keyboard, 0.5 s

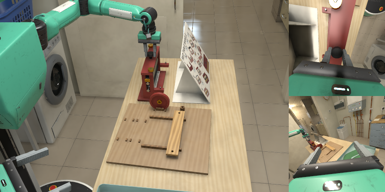R -244 538 460, 78 16 60, 59 11 -80, 110. L -20 779 1412, 0 100 0, -98 0 21, 34. Base. Camera 984, -4 60 80, 100 7 0

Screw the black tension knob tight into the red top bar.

L> e59 x10
